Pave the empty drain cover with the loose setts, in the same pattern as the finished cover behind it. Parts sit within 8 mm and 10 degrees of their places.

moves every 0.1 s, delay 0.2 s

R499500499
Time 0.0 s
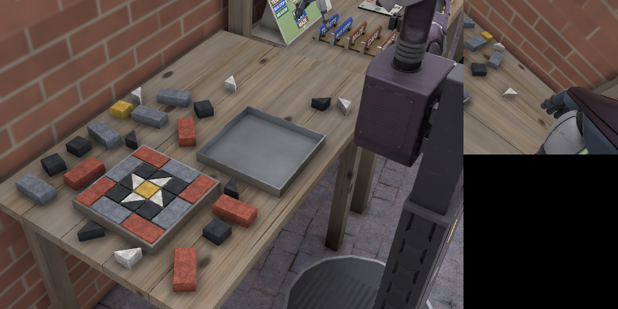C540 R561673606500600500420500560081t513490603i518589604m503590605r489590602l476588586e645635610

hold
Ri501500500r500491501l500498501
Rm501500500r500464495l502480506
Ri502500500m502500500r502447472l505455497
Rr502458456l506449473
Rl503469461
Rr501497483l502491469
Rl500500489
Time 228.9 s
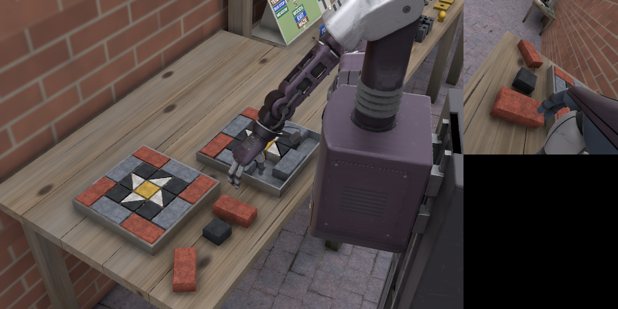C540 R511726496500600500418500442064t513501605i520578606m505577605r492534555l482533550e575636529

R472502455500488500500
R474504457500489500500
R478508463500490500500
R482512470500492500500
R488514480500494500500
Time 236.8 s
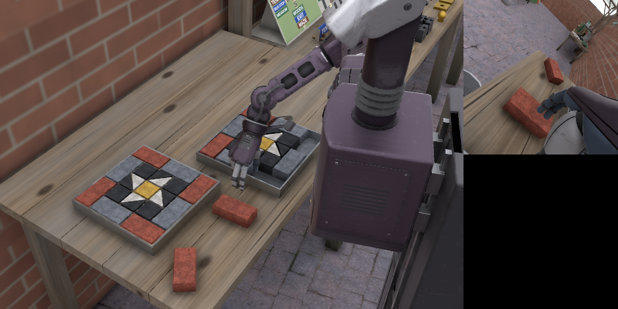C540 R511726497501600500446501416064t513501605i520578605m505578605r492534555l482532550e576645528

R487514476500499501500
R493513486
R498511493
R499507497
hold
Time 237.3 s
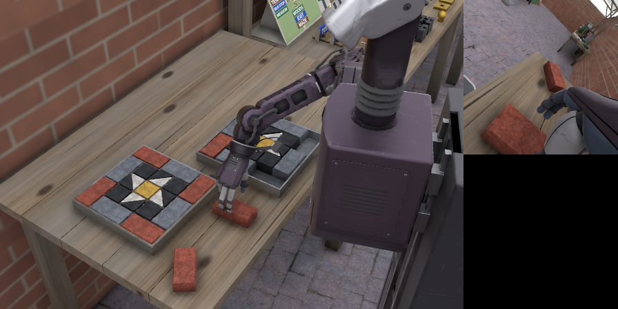C540 R504731484500600500447501415064t513501605i520578605m505578605r492534555l482532550e572662523

hold
hold
R500508500t500505500i500495500m500495500
R500516501
R500515500t500505500i500495500m500495500
R500509499t500504500i500495500m500495500
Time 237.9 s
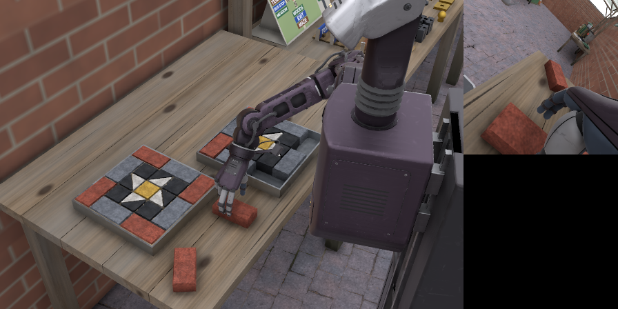C540 R504734484500600500447500415062t513502605i520577605m505576605r492534555l482532550e572665522

Rt500504500i500495500m500495500
R500501499t500504500i500495500m500495500
Rt500504500i500500499m500499500
Rt499500500i500499500
Rt500507500i500496500m500496499l500500499
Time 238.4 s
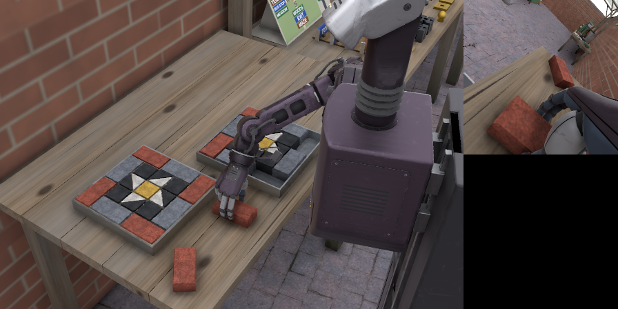C540 R504738484500600500447500415048t513509605i520569605m505569606r492534555l482532550e572668521

Rt501514499i499492500m500492499r500500498l501500498
Rt501518497i499490499m500490498
Ri499490499r500500498l501500498
Rt501518497i499489499m499489498r500500498l501500498
Rt501517497r500500498
Rr500500498l500500498
R500496499t501518497r500500498l500500498
R500491499
R499482499r500500498l500501498
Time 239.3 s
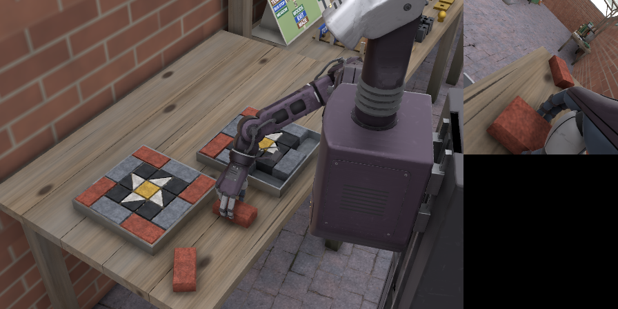C540 R504738484500600500447500415045t513510604i520568605m505568605r492534551l483533546e572668521

R499472499
R505468506
R515471518m500491498r500501499l500501499
R524480530499501499500
R529489537499502500500
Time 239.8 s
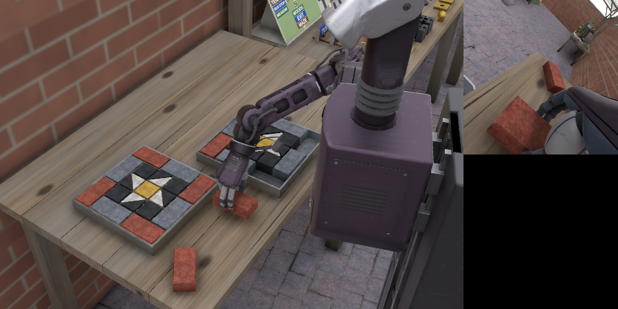C540 R504729485500600500447500415045t513510604i520568605m505568605r492533549l482533544e573660524

R530496540
R529499539501502500500r499501499l500501500
R525501534
R521503529500502500500
R516504520
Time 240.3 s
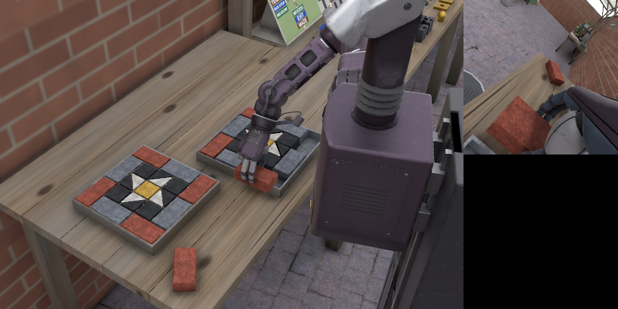C540 R518724503500600500445500416045t513510604i520568605m505568605r492535548l482535543e574633529

R510505512
R505505505
hold
R500500499501500499500
hold
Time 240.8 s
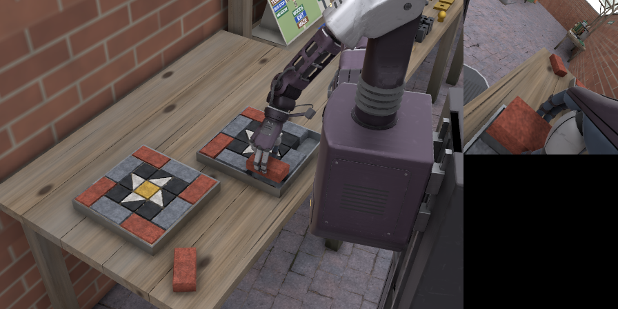C540 R526727513500600499444499417045t513510604i520568605m505568605r491535547l482535543e575629529

hold
R500500499
R500503498500499501500
R500508498
R500512499
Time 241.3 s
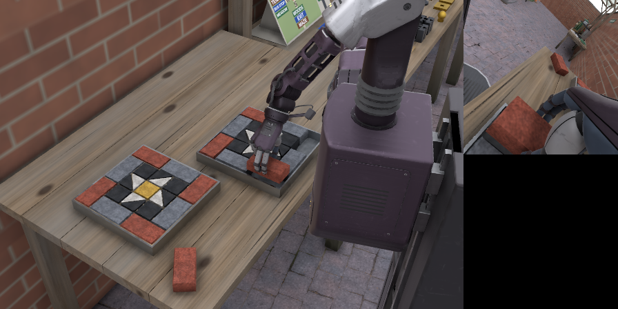C540 R526727513501600500444501417045t513510604i520568605m505568605r491535547l482535543e575630529

R500513499
R499510499
R499505498
hold
hold
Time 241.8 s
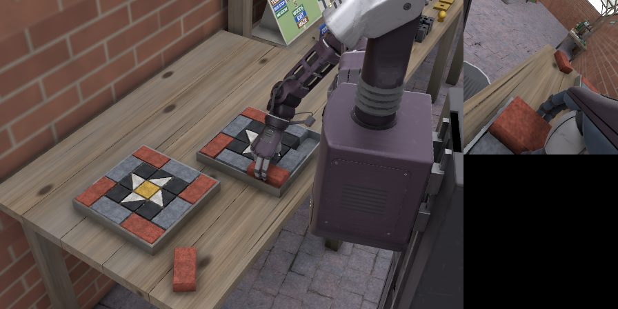C540 R526733513500600500445500417045t513510604i520568605m505568605r491535547l482535543e576636529

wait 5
Rt500511499i500494500m500494499
Rt500502500i500499500m500499500
Rt500498500i500502500m500502500
R499497499t500496500i500504500m500504500
R499494499500501500500t500491500i500509500m500509500r500500501l500500501
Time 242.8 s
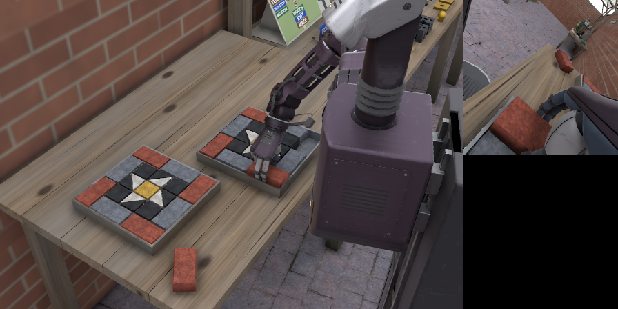C540 R526734513500600500445500417046t513510605i520568606m505568606r491535547l482535543e576637529

R499491499500503500500r500499503l500498502
R498489497500507500500t500495500l501497503e491481502
R496488495500511500500r500499505l501499504e490479501
R492490491500514499500e491482501
R488490489500517500500r500500504l500499502
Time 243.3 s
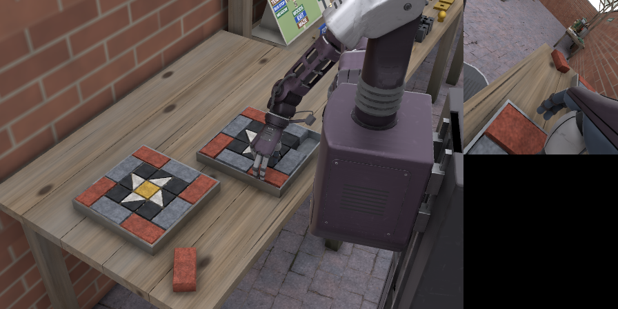C540 R526730512499600500441500419063t513501605i520577606m505577606r491534550l482533545e575632529

R487492486500519500500r500500502l500500501
R485495484500520500500r500500502l500500501
R484497483500520500500l500500501
R484498483500521500500l500500501
R484498484500521501500
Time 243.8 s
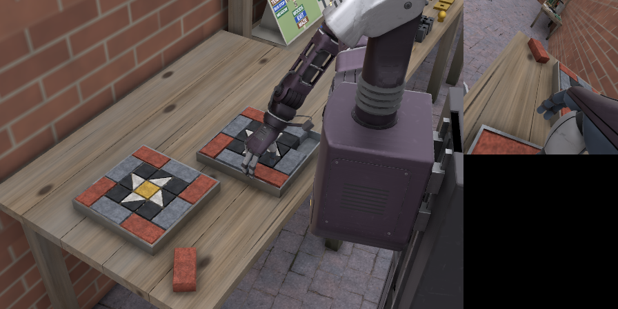C540 R520726507500600500420500440064t513500605i520577606m505577606r491534555l482533549e572626529

R483499483500520501500
R483500483500520501500
R483500484500521500500
R483500485500521500500e531551491
R484500483500519500500
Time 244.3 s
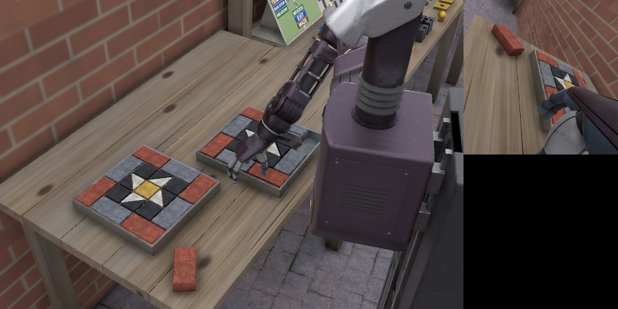C540 R512726499500600500404500472064t513500605i520577606m505577606r491534556l482533550e572632529

R474500473500511501500
R465500463500505500500
R460500456
R460500453
R462500452
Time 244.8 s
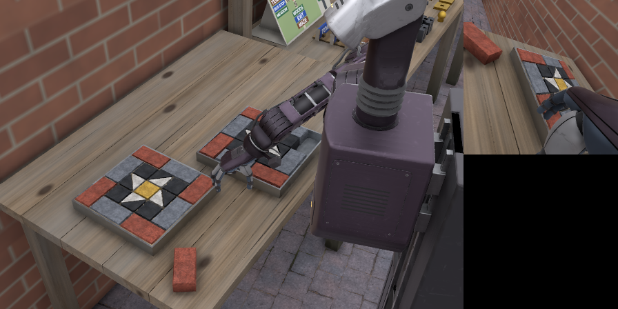C540 R501726488500600500400500497064t513500605i520577606m505577606r491534556l482533550e580663521

R465499450
R471499447
R476500446
R482501448
R487503451e463507481
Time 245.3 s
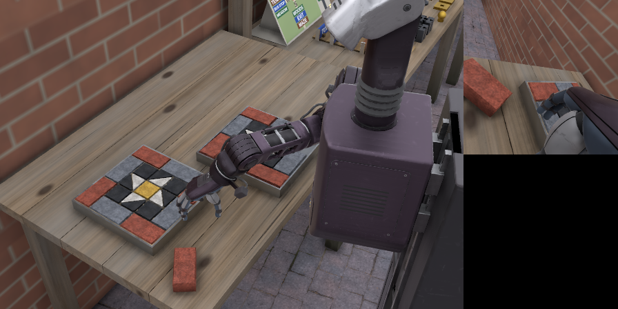C540 R483726464500600500400500497064t513500605i520577606m505577606r491534556l482533550e561692504

R491508459e465496495
R493513469e476499493
R496515479
R499513488
R500509495500499500500
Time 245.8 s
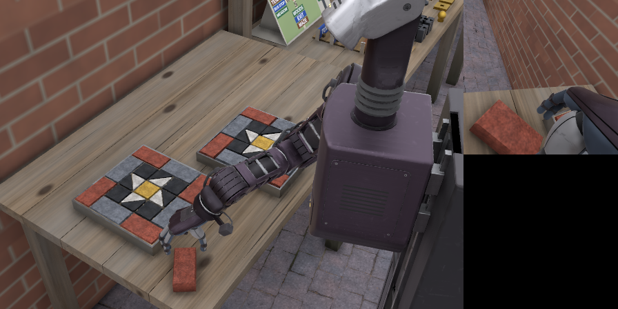C540 R475729442500600500400500497064t513500605i520577606m505577606r491534556l482533550e544697493

R500505499
hold
hold
hold
R501508499t500504500i500496500m500495500
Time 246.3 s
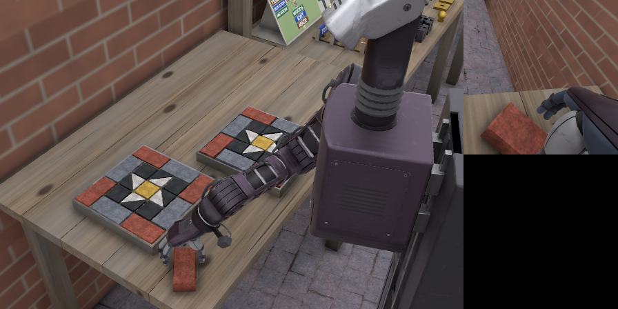C540 R475733440500600500400500496064t513500605i520577606m505577606r491534556l482533550e544699490

R501516499
R500515499t500504500i500496500m500495500
R500509499t500504500i500496500m500495500
Rt500504500i500496500m500495500
Rt500504500i500496500m500495500
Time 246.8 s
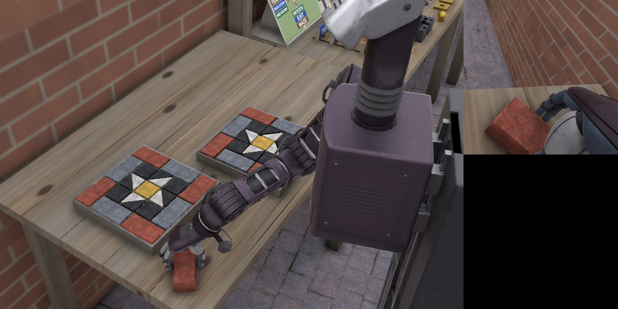C540 R475737440500600500400500496056t513504605i520573606m505572606r491534556l482533550e545699490

R500500499t500504500i500496500m500500499
Rt500504500i500499500
Rt500499500i500501500
Rt500506500i500497500m500495500r500500499
Rt500513499i500493499m500492499r500500497l501500498
Rt501518497i499490499m500490498
hold
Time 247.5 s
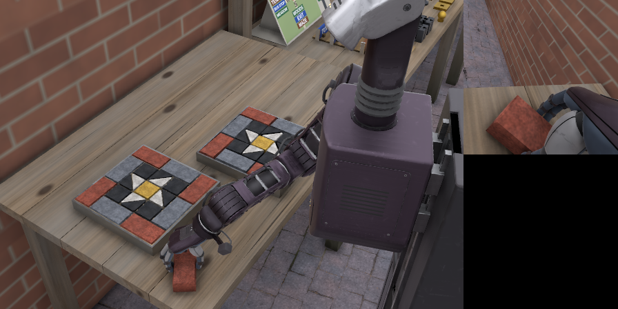C540 R475738439500600500400500496047t513510605i520569606m505569605r491534555l482533549e546700489

Rt501518497i499490499m500489498r500500498l501500498
Rr500500498
Rr500500498l500500498
Rt501518497r500500498l500500498
R501500499
Rr500501498l500501498
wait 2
Rr500501498l500501499
hold
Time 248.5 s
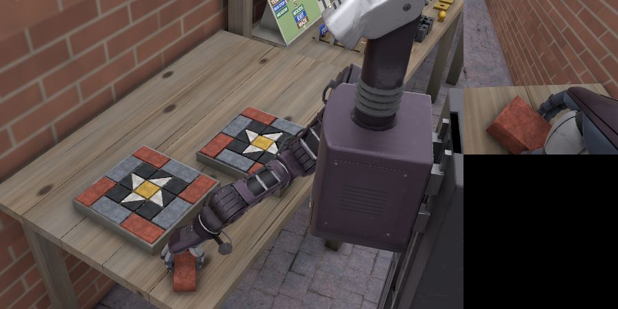C540 R475738439500600500400500496045t513511604i520568605m505568605r492534549l482534544e546700489

R500496499
R500490499
R499484499
R500482499
R500480499
R498478494499499501500e473480519
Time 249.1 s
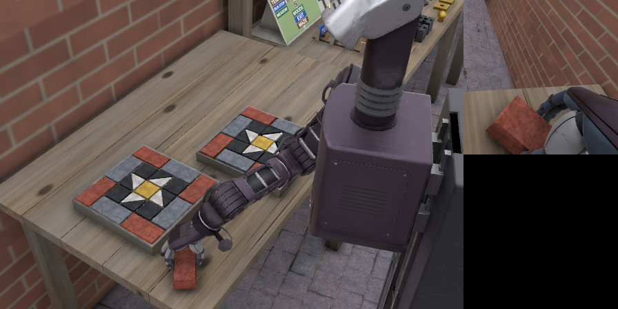C540 R475734439500600500400500496045t513510604i520568605m505568605r492535547l482535543e545699490

R500480502499501500500e456456540
R503483524500504499500e470450548
R507486543501507499500e501462542
R509489551500507500500e522471537
R510493554500507500500e531472535
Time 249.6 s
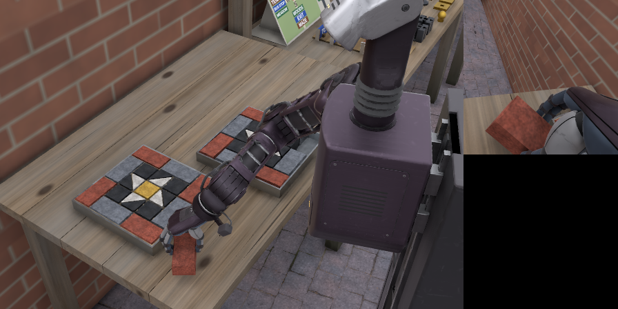C540 R476726444500600500400500499045t513510604i520568605m505568605r492535547l482535543e534687502

R510497555500507499500e533471532
R510498555500508500500e534469528
R513499554500508500500e537470524
R517499554501507500500
R523499552501507500500
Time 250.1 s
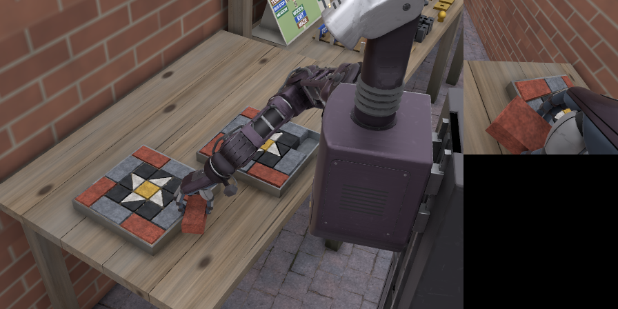C540 R481724472500600499401500512045t513510604i520568605m505568605r492535547l482535543e548672518

R527498550501507500500
R531498547500508500500
R533498545500508500500
R537499543501507500500
R539498541501507500500
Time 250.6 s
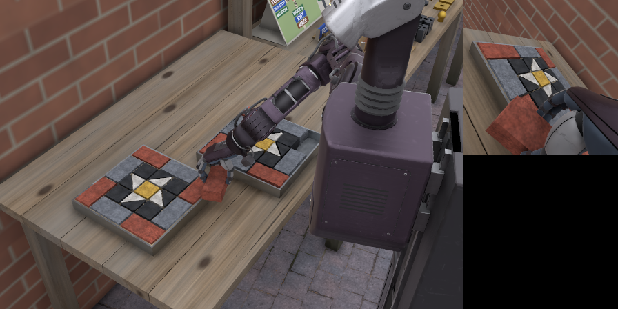C540 R494724497500600499403500525045t513510604i520568605m505568605r492535547l482535543e566654527

R541498538500507499500
R543498537500508499500
R544499535500507500500
R546499534500507500500
R546499532500508499500
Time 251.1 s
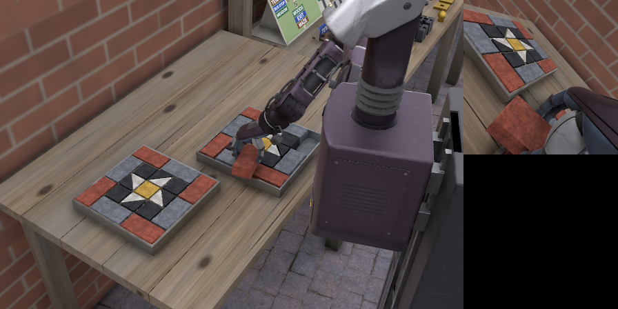C540 R515724517500600500407500537045t513510604i520568605m505568605r492535547l482535543e578632528

R546498533501508499500
R546498533501508500500e524487490
R545498532500507500500e527492489
R543499529500507500500e524497490
R540500527500506499500
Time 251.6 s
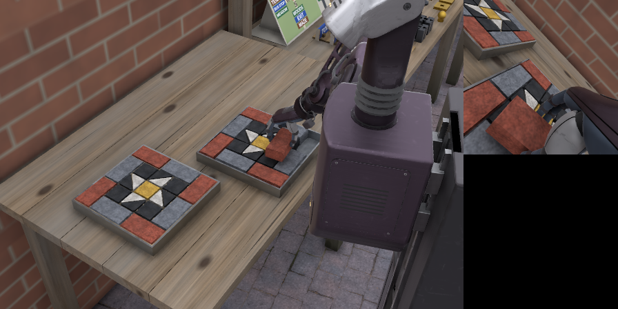C540 R538724534500600500412500548045t513510604i520568605m505568605r492535547l482535543e586620525

R532502523500505500500e524507490
R525504518500504500500e524512490
R516506510500503500500e517513493
R508505505501502499500e510511496
Re505507498
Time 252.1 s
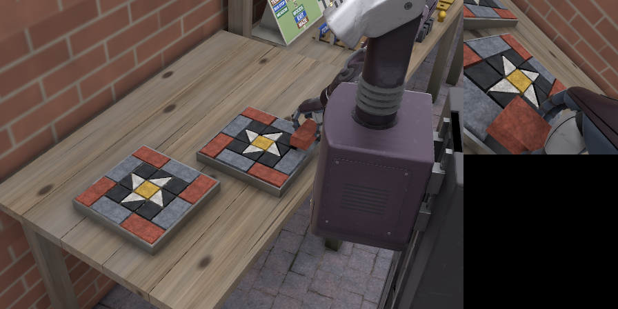C540 R556726546500600499417500556045t513510604i520568605m505568605r492535547l482535543e598621519

R499499500e502503499
R499498499500500500500e500501500
Re500501500
hold
hold
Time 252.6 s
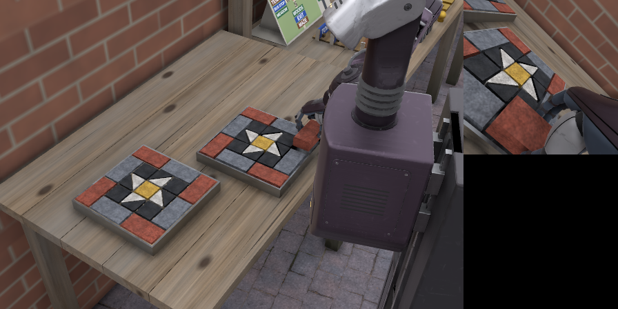C540 R557727547500600500418500557045t513510604i520568605m505568605r492535547l482535543e600623518

R498498498
R498499498
R497501499501499500500
R497504499
R497508499501499500500
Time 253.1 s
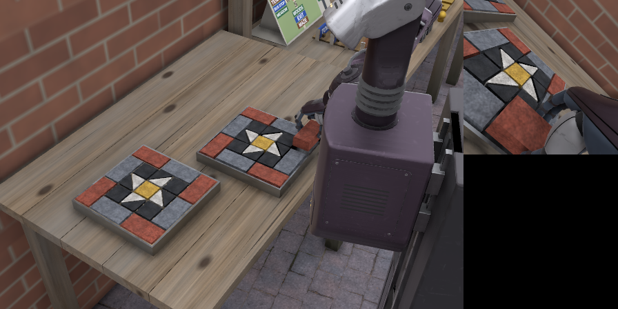C540 R557727547500600500418500557045t513510604i520568605m505568605r492535547l482535543e600623518

R498512499
R498512499
R499509499
R499503498
hold
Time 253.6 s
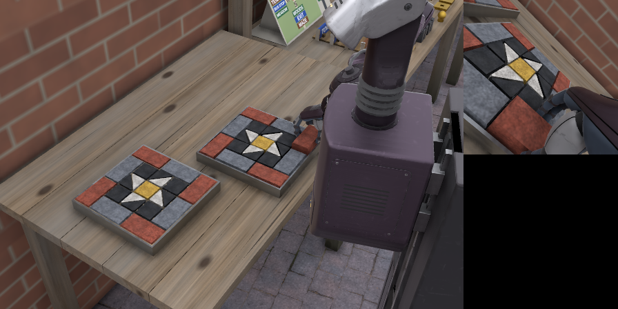C540 R557733547500600501417499556045t513510604i520568605m505568605r492535547l482535543e598627520

hold
hold
hold
hold
hold
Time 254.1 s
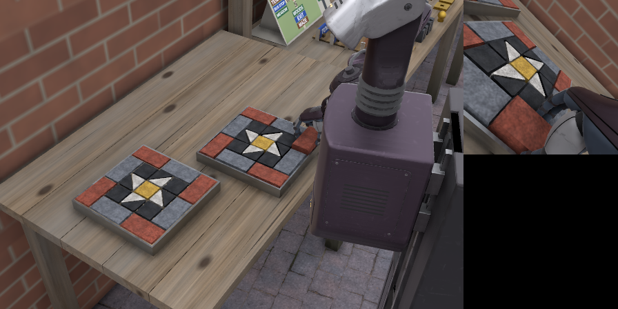C540 R557734547500600501417499556045t513510604i520568605m505568605r492535547l482535543e597628521

R498498499
Rt500519497i500492499r500501500
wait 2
R499499498t500513499i500495500m500493499
Rt500503500i500499500m500498500
R499498498t500499500i500502500m500502500
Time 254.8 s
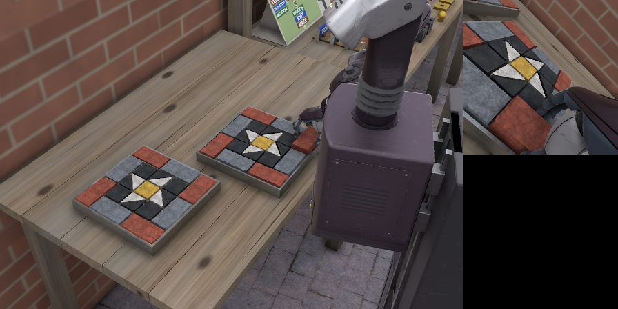C540 R556734547500600501417499556045t513510605i520568605m505568605r492536547l482535543e597628521

R499497499t500497500i500504500m500504500
R499492499t500492500i500508500m500508500r500499501l500500501
R498487499t500486500i500513500m500514500l501498502
R497477497r500498505l500498504
R495469495r500499504l500499503
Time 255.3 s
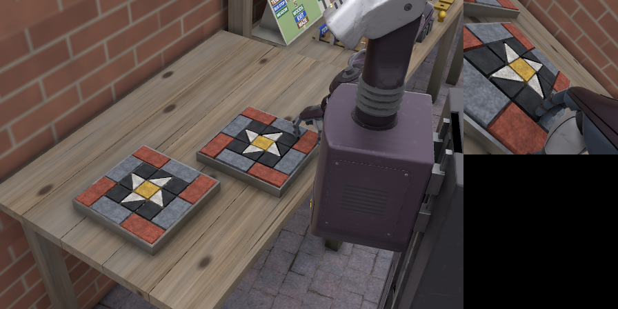C540 R556732547500600501417499556057t513504605i520574606m505574605r492535548l482535543e597627520

R488463489
R480462483r500500502l501500501
R473465477l501500501
R470469474r500500502l500500501
R470473474l500500501
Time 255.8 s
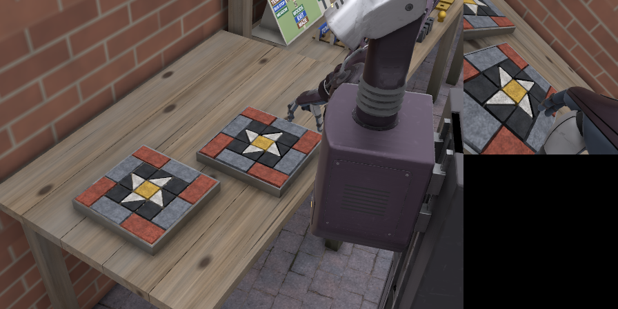C540 R551715543500600501417500556075t513495605i520583606m505583605r492534553l482533547e598614517

R473476477r500500502l500500501
R479482481l500500501
R485487486l500500501
R491492492l500500502
hold
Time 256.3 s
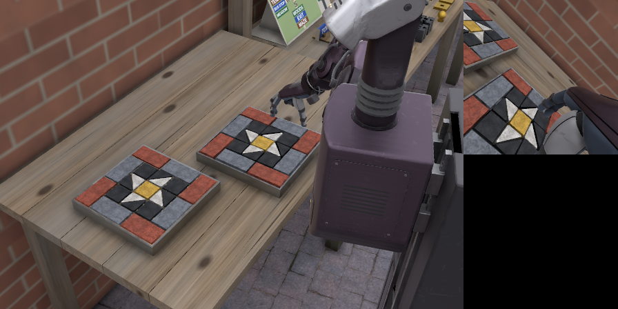C540 R539704532500600501417500556075t513495605i520583606m505583605r492534555l482533549e588600517

hold
hold
hold
hold
hold
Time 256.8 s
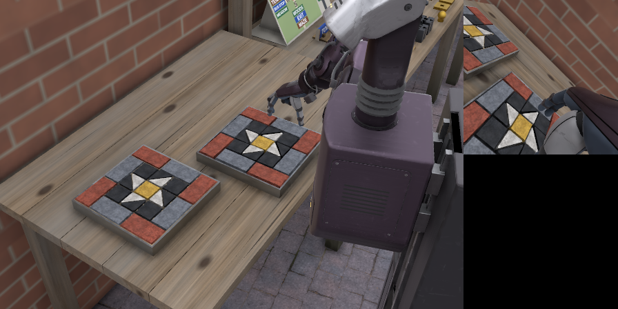C540 R537702531500600501417499556075t513495605i520583606m505583605r492534555l482533550e587599517

hold
hold
hold
hold
hold
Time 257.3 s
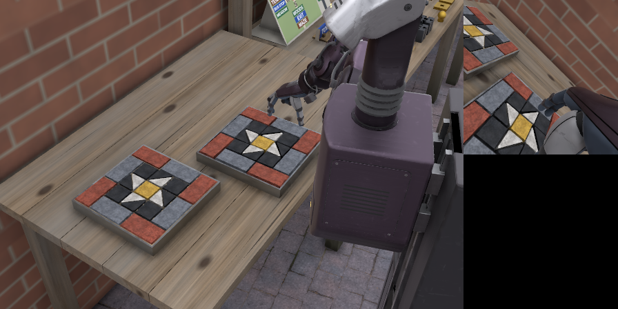C540 R537702531500600501417499556075t513495605i520583606m505583605r492534555l482533550e587599517

done
